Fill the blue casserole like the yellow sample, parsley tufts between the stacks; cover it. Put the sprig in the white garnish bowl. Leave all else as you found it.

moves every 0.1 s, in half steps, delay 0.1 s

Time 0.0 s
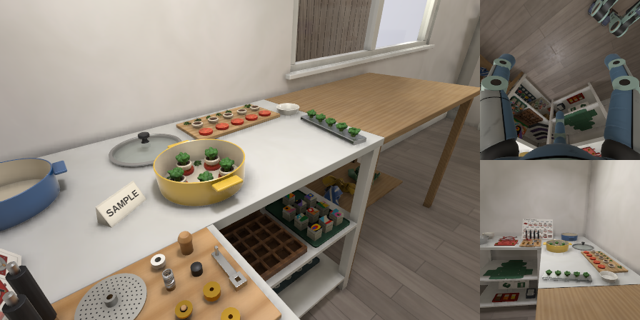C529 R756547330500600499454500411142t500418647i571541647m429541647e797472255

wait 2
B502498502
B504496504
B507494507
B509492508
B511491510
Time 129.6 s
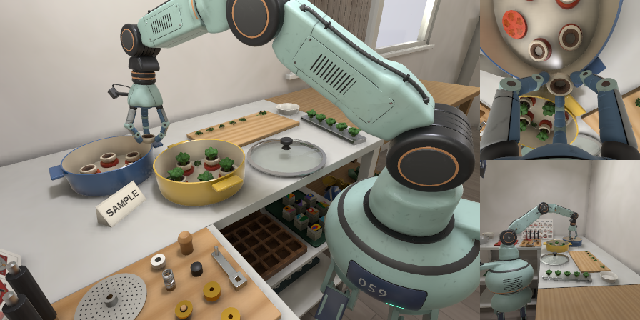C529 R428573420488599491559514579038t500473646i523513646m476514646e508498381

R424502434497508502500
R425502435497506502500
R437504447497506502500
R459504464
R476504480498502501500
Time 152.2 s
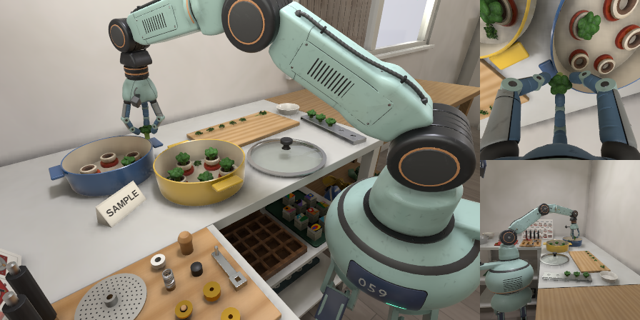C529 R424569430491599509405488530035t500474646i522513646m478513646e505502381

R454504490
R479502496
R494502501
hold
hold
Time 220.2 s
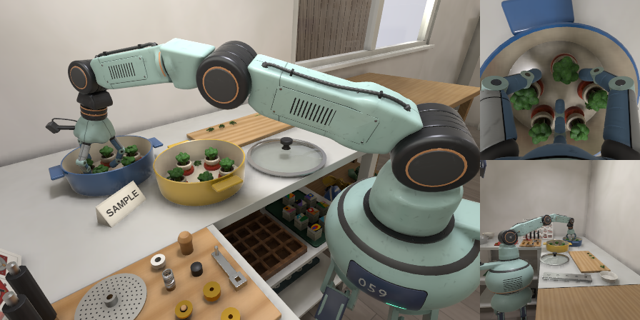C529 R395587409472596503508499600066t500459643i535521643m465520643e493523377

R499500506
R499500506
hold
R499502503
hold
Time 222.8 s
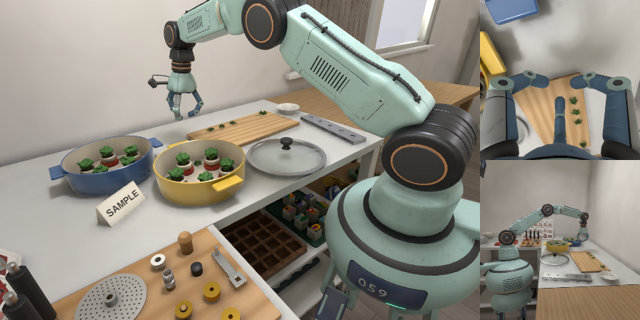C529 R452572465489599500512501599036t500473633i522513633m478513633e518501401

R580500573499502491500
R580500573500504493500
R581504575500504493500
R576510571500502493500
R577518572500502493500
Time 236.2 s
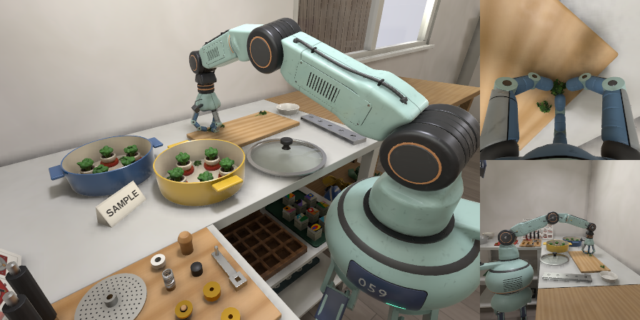C529 R467594482500600500436500577023t500480632i517509631m484510632e519515414

R472422466494504506500
R454432451492504510500
R442450437492504510500i498499499
R432468427492504510500
R431484425490506511500
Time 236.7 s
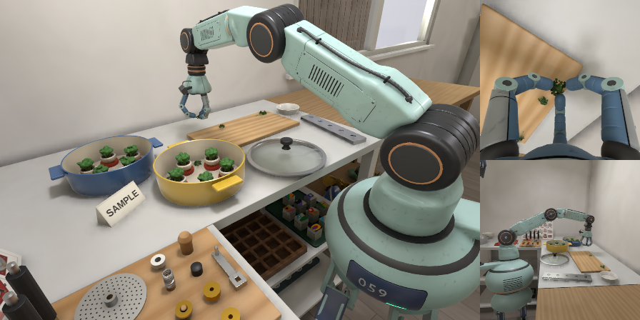C529 R457577471493600495439499579023t500479632i516509632m484509632e518508408

R431494425490506511500
R430498423490506511500m502498498
R430498423488506512500
R430500423488504512500t500503498m502497498
R431502425488504512500i497498498
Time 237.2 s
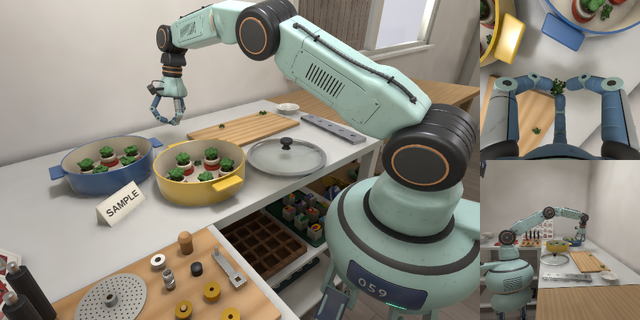C529 R438574449483598487443501582023t500479632i516509632m484509632e512506399

R429502422488506512500
R430500423488506512500
R431500425488506512500
R431500425488504512500
R431500425489504509500
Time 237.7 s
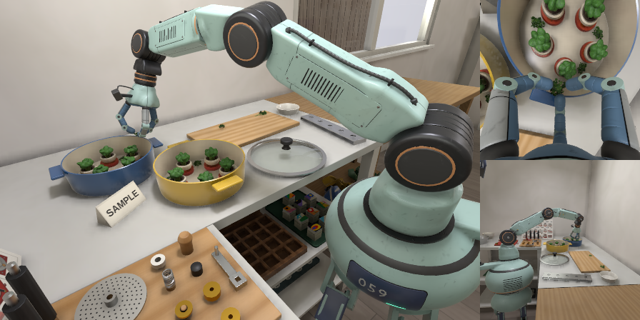C529 R418575427472593478447504585023t500479632i516509632m484509632e506508391

R430502423489504509500
R429502422490504511500
R432502427492504510500
R440500436493504507500
R455502453
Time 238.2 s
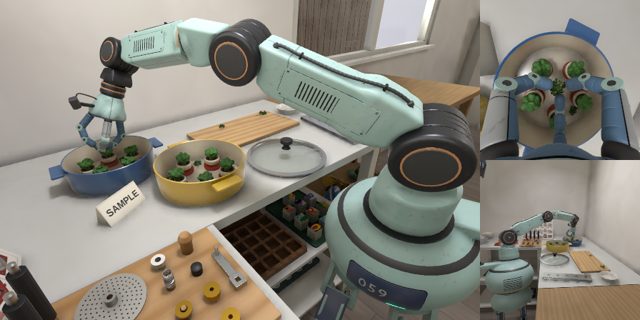C529 R399575406464589471450508586023t500479632i516509632m484509632e499516384

R471504468498500504500
R486504485
R495502496498500501500
hold
hold
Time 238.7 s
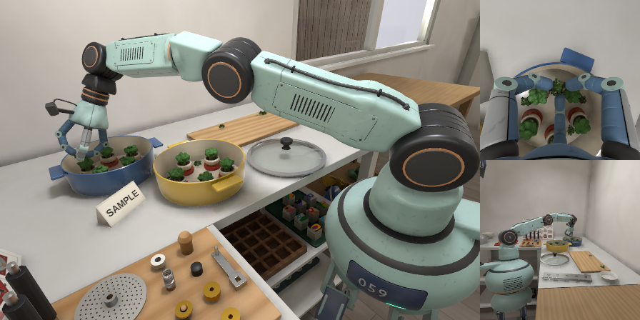C529 R392575398462587469451509587023t500479632i516509632m484509632e495523383

hold
hold
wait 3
R501514502503500498500
R501530502507502496500
R498548501507502496500t500504498i498498499m501497499
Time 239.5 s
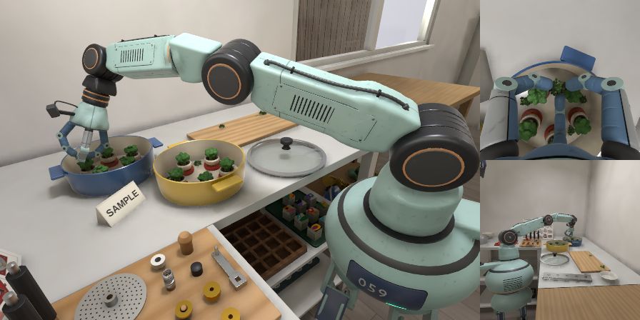C529 R392579399463588471452508587023t500479632i516509632m484509632e495523382

R499558503
R499560503503500501500
R500550500
R502534499
R500522500t500503498i499498499
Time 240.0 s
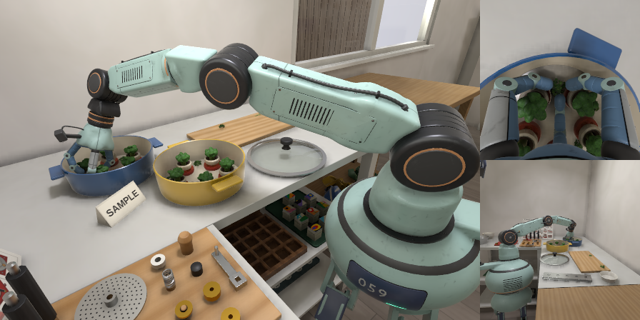C529 R392592399463589473452506587023t500479632i516509632m484509632e494525381

R500512500t500501500i500499500m500499500
Rt500499500i501501500m499501500
R500500500t500497500i503502500m497502500
Rt500497500
Ri503502500
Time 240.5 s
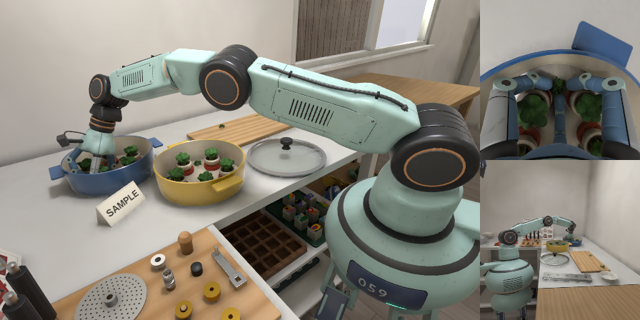C529 R392594399463589473452506587026t500478632i518510632m483510632e494525381

hold
R500496500m498501501
R500474500
R501448502
R511426510504496500500
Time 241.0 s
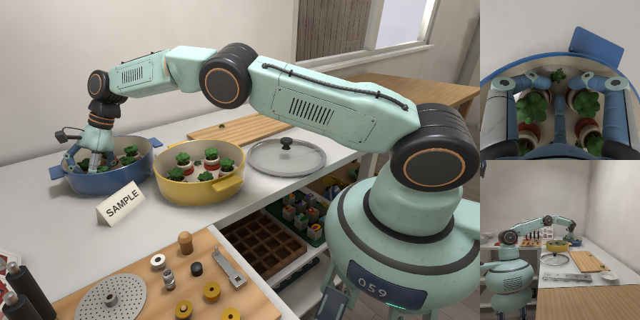C529 R392590399463589473452506587030t500476632i520511632m480511632e494525381

R524418523506492499500t500498500i502502500m497502500
R544438546508490498500
R562472567509488495500
R573490577510484494500
R574498579512482493500
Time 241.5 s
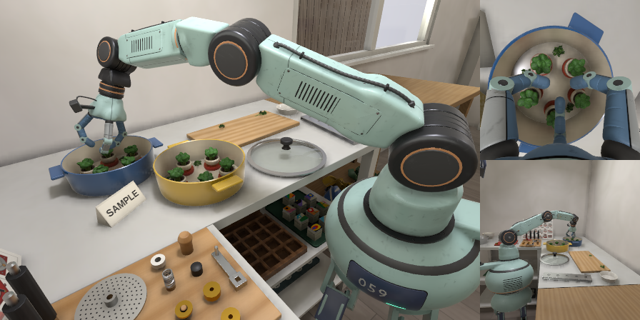C529 R403575411467592477444501583035t500474632i522513632m478513632e499514384

R573500577513482494500
R576500578513480494500
R576500578514478492500
R573500577514478492500
R573500577514478492500
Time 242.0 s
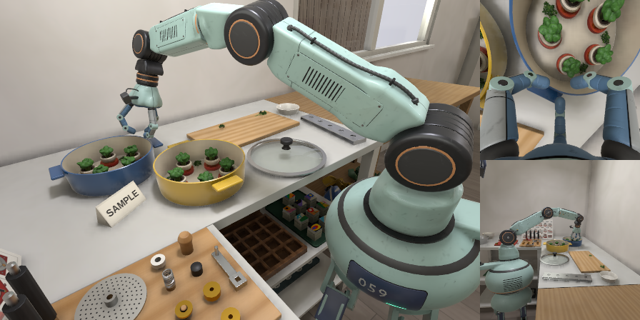C529 R424575433476596482429495570036t500474632i522513632m477513632e507507391

R575500576514480492500
R576500578513478490500
R574498579513478490500
R573500577511478491500
R573500577511478491500
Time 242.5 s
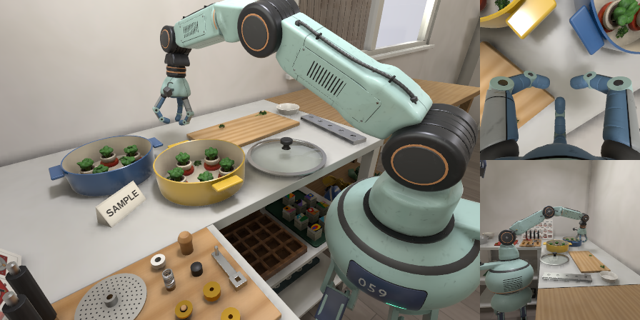C529 R445575455486599490415494553036t500474632i522513632m477513632e514504400

R576502578510480489500
R573502577510480489500
R573504577509480492500
R576512578507482493500
R571524574506484491500
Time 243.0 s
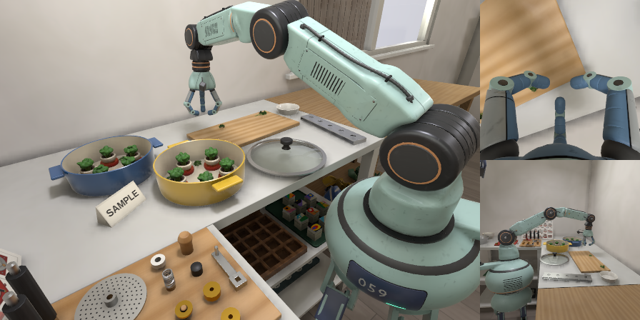C529 R468576480496600497406497533036t500474632i522513632m477513632e522508412

R560532564506486491500
R539536541504490495500
R520534521502494496500
R506522506
R501510502502500499500
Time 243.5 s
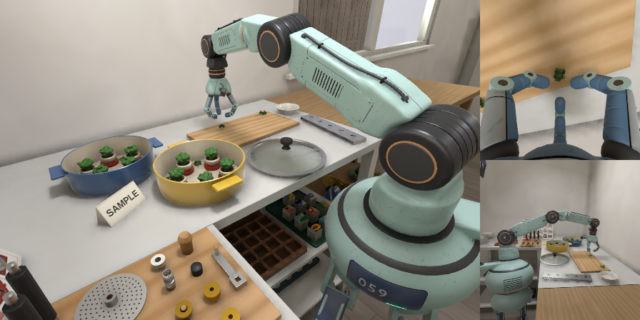C529 R477585490501600499403501525036t500474632i522513632m477513632e525513418

R500502500
hold
hold
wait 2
R500512500
R499526498501500502500
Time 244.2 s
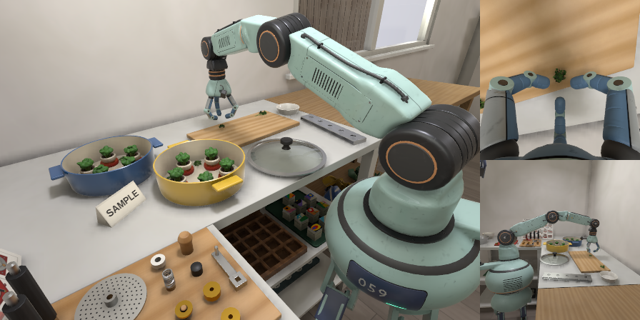C529 R477585490501600500403501525036t500474632i522513632m477513632e525513418

R499538498
R500540500
R500532500
R500520500t500506500i496497500m504498500
R500510500
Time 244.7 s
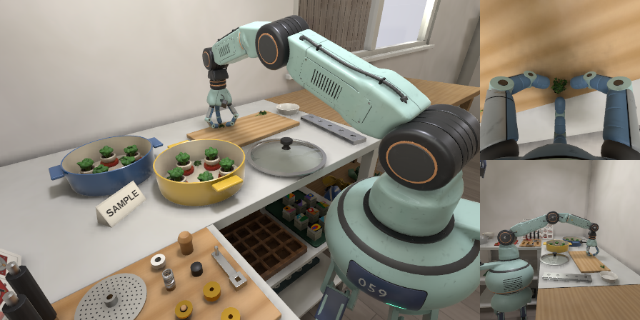C529 R477594490500600500403500525036t500474632i522513632m477513632e524514418

R500506500m504498500
Rt500503501i496498501m504498501
Ri497498501m504498501
Rt500498500i500500501m500499500
Rt500500499i498499498m503498498
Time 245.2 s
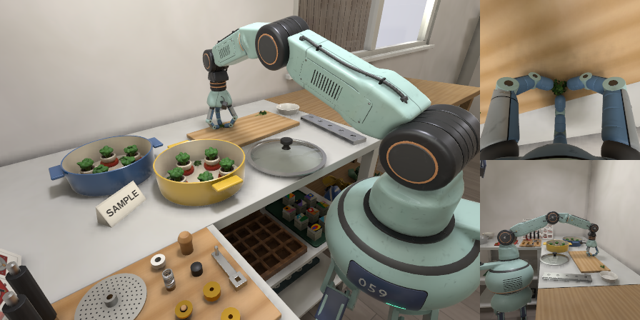C529 R477595490500600501403500525025t500480633i518510633m481511633e524515418

Rt500501498i496498497m504498497
Rt500503499m505497498
hold
Rm503497499
R502502499i497497499
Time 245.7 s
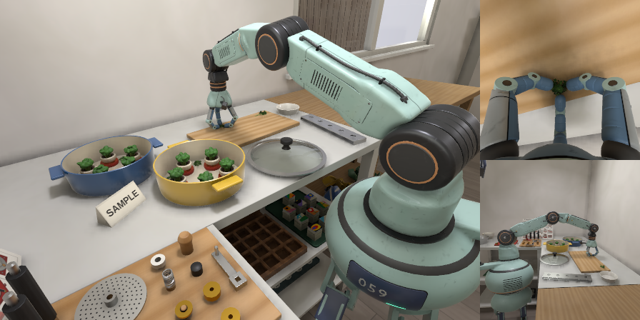C529 R477595490500600501403500525024t500480632i517510631m483511632e524515418

R500484500500496500500
R497462495500490500500
R483438480503480498500
R467428462506470494500
R456442447507466493500
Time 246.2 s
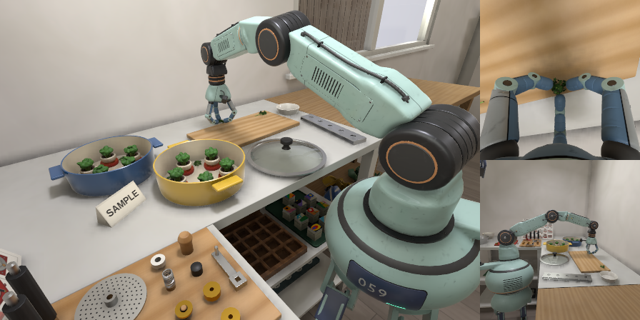C529 R476587488500600502401500517024t500479632i517509632m483510632e524511415

R449462440506466494500
R448476438506464494500
R450488441506464491500
R451494443506464491500
R453498442505464492500
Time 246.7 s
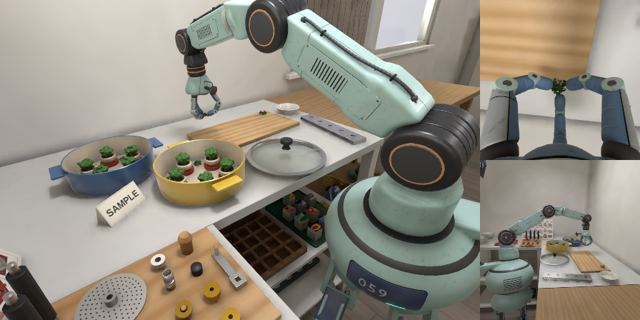C529 R463577472505599509402506483024t500479632i517509632m483510632e517503402

R453498442505464492500
R451498443504464491500
R452500445505466490500
R453502447505466490500
R454500444503464489500
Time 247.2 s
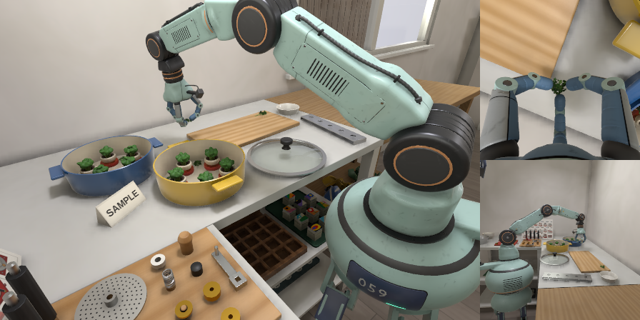C529 R450576456509598517414516452024t500479632i517509632m483510632e511502391

R454500444503466489500
R451500443503466489500t500503498i498497499m502497499
R450502441503466489500
R446502435504464488500
R444500431503466486500
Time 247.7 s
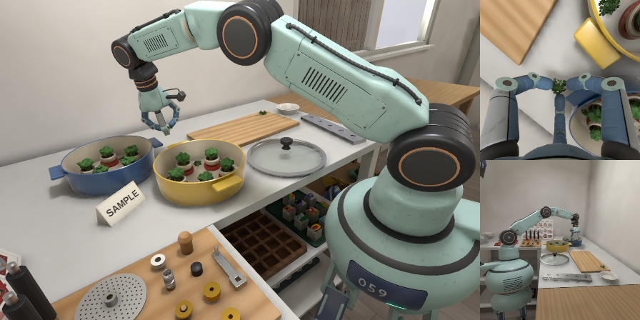C529 R437577441513596523437526427024t500479632i516509632m483510632e504506383

R441500431502468487500
R442502432502470487500
R457504449502480492500
R472506466500488496500
R486504485
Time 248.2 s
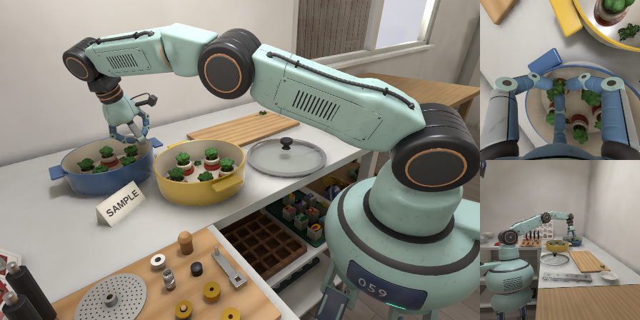C529 R422577423516594530463534413024t500479632i516509632m483509633e494519375

hold
R500502500500500500500
hold
hold
hold
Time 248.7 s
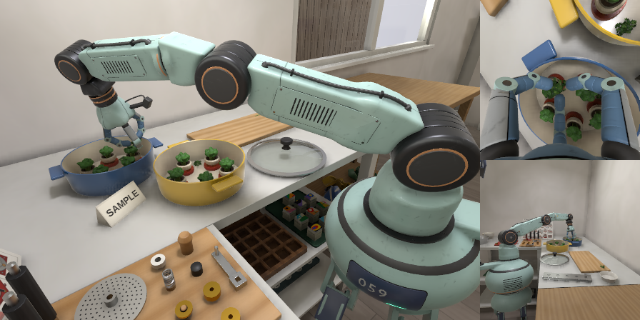C529 R421577421516594530466534412024t500479632i516509632m483509633e493523375

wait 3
R497514499497500499500
R494528499493500500500
R494548499493500500500
R497558499496500498500
R497556499
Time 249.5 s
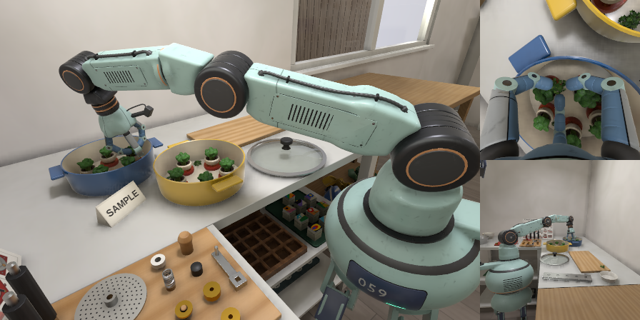C529 R420587421517595526466530411024t500479632i516509632m483509633e491530377

R498548501499500498500
R500534500
R500524500i499498499m501498499
R500510500t500501500i500499500m500499500
R500504500t500499500i501501500m499501500
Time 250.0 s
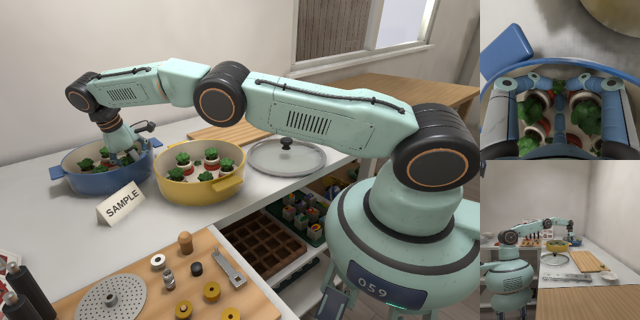C529 R420595421518595526466530411024t500479632i517509632m483509633e491532377

Rt500497500i503502500m497502500
Rt500497500
Rt500498500
hold
R500498500
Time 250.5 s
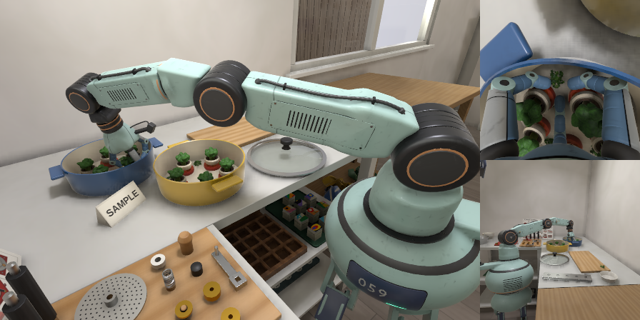C529 R420596421518595526466530411030t500476633i519510632m480511633e491532377

R501478502499504503500
R503454501501508506500
R510426501504518510500i501501500
R522408501504530514500t500495500i505503500m495503500
R534414502503534512500t500492500i508505500m492505500
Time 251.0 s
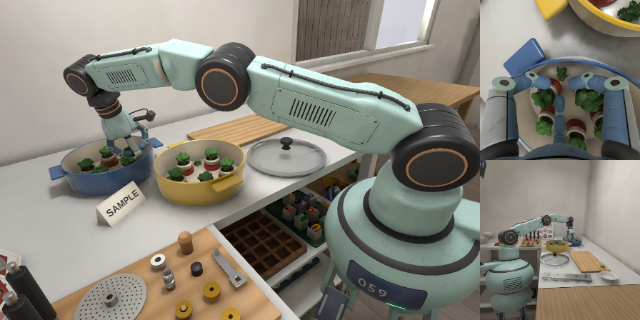C529 R421584421515596525455529416031t500476633i520511632m480511633e493524376

R547422504502536511500m493504500
R559440504502536511500
R564456505502536511500
R570468507503536512500
R571480506503536512500
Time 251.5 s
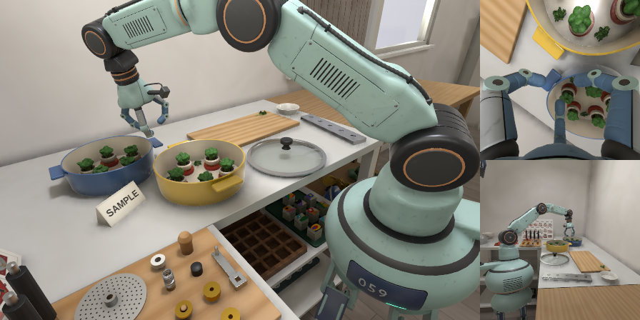C529 R438566422511597523424523440048t500468633i527516632m472516633e508494371

R573488504502536511500
R571494506500536512500
R569498505500534512500
R569500505502536511500
R566500504502536511500
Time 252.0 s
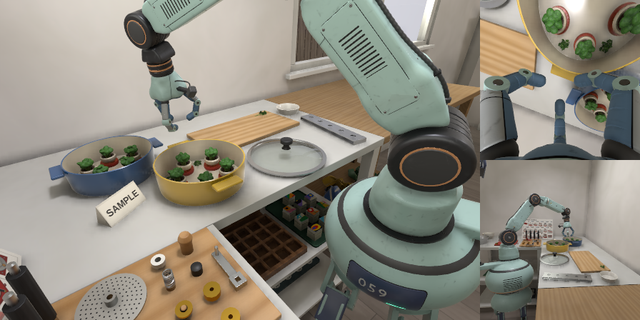C529 R456564424508597521407515466048t500468633i528516632m472516633e521481367

R566500504500534512500
R567500506500536512500
R567498506499536510500
R566500504499536510500
R567500506500536512500
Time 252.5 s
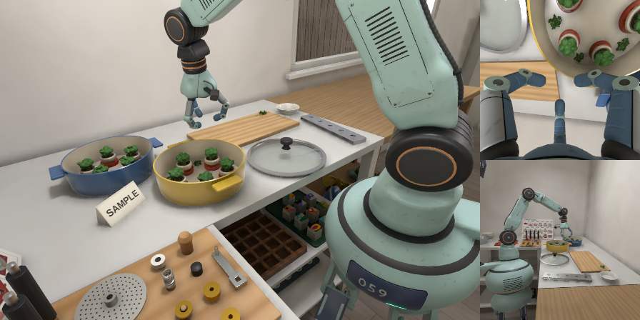C529 R474564425503598520400504500048t500468633i528516632m472516633e534471363

R569500505497536511500
R569500505497536511500
R569500505499536510500
R569498505499536510500
R570500507497534511500
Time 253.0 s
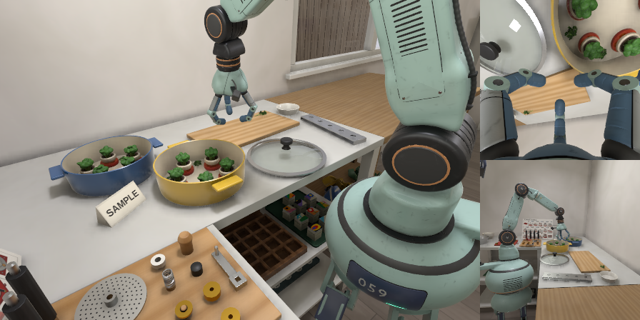C529 R495564427498598518408492537048t500468633i528516632m472516633e548464357

R574502506496536509500
R576504505496536509500
R577508507496536509500
R580514508496536509500
R581524506496536509500
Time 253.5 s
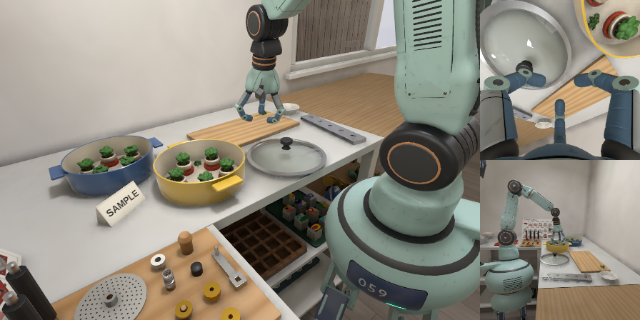C529 R514566428494599516425485564048t500468633i528516632m472516633e556462354

R579542506496534509500
R567556506495532508500
R544556503496526505500
R519546500499516503500
R504526500500508500500
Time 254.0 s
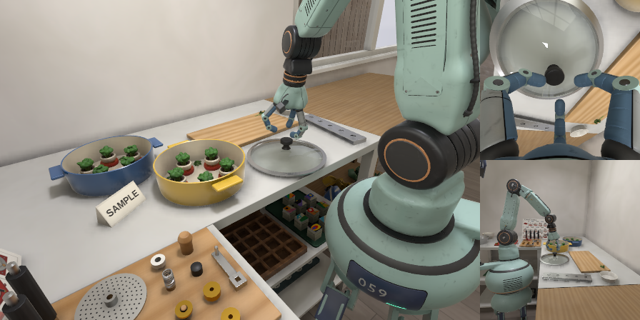C529 R530579430491599514449483584048t500468633i528516632m472516633e558461357

R500510500
R500502500500500500500
hold
R500500500
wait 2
R502512499
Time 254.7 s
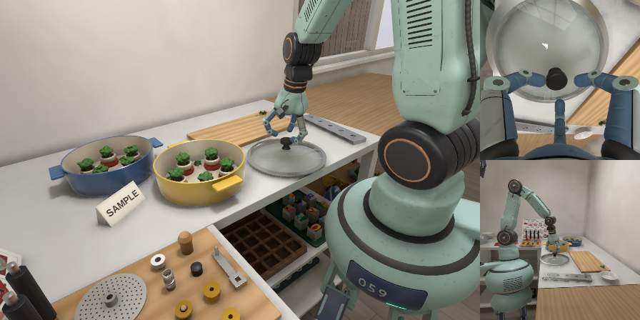C529 R531580430491599514449483585048t500468633i528516632m472516633e557462359

R503524498
R503534498
R502538499
R502532499
R500520500t500504500i496498500m504498500
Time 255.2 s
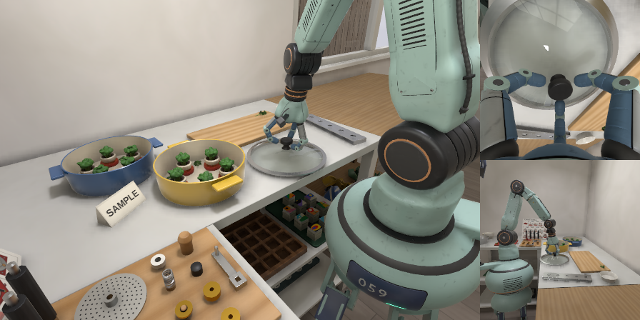C529 R531587429491599514449483585048t500468633i528516632m472516633e555463363

R500510500
R500506500i496498500m505498500
R498506501t500505501i496498500m504498500
Ri496498500m504497500
Ri496498500m504497500
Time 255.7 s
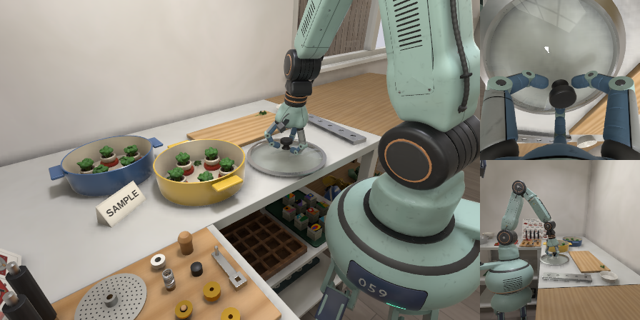C529 R531590429491599514449484585036t500475631i523513632m478513633e554463365

Rt500501502i496497500m504497500
Rt500501502i496497500m505498500
Rt500501502i496497500m505498500
Rt500496502i496498500m505498500
Ri496498500m505497500
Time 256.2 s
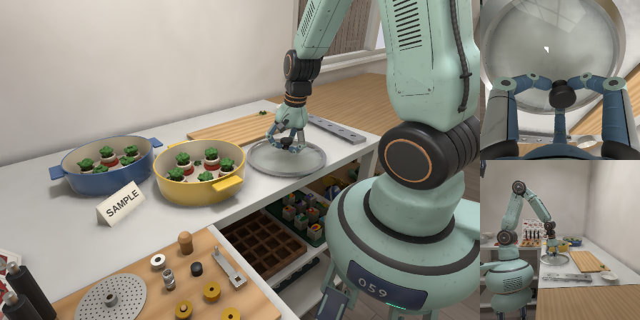C529 R531590429491599514449484585025t500478631i518510632m483510633e554463365

Ri496498500m505497500
Ri495498500m501499499
Ri495497500
Rt500500502i499499499m502499499
R502500499t500503500i494497496m507497496
R502484499
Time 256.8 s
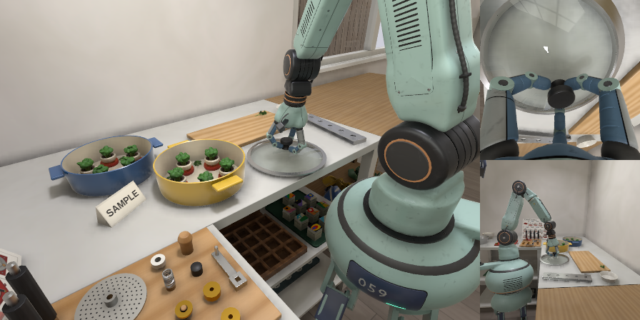C529 R531590429491599514449483585022t500476631i514508634m485508633e554463365

R497460499500498500500t500503500m507496496
R487426498501494502500t500503500i494498496m507497496
R479402496501490502500
R461400493500488500500
R438410494500488500500i493498496
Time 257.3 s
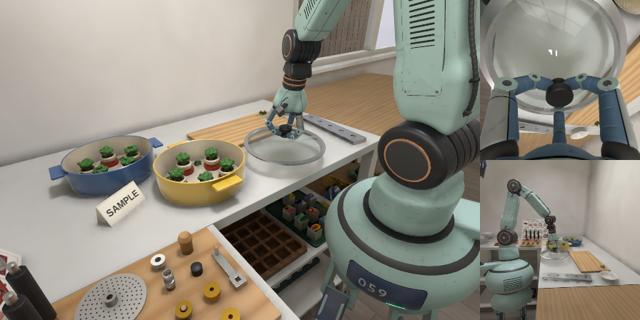C529 R528573429490598514445483582017t500480631i514506633m486506633e560461352

R418436492501488502500
R405456490501486502500
R397472488501484502500
R395486489499484503500
R392494489499484503500
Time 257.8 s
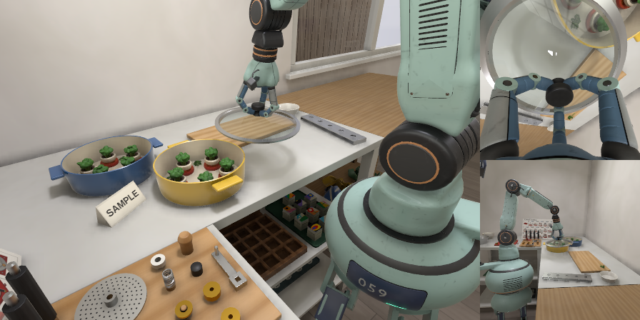C529 R506560426488598514436482575017t500480631i514506633m486506633e557461352

R390498490499482503500
R395500489501482502500
R392498489502482503500m507499496
R394498488500484504500
R394498488500484504500
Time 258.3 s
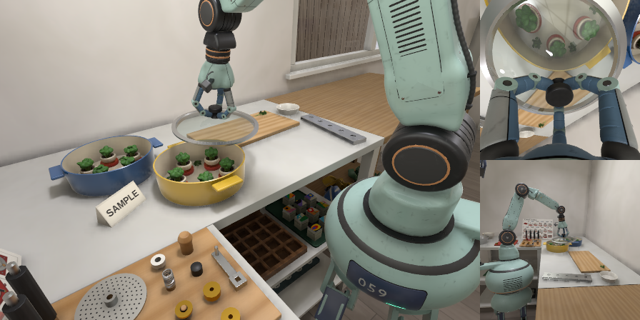C529 R476560423485598512425481563017t500480631i514506633m486506633e544466359

R393498490502482503500
R393498490502484503500
R394498488500484504500
R395498489500484504500
R393498490502484503500
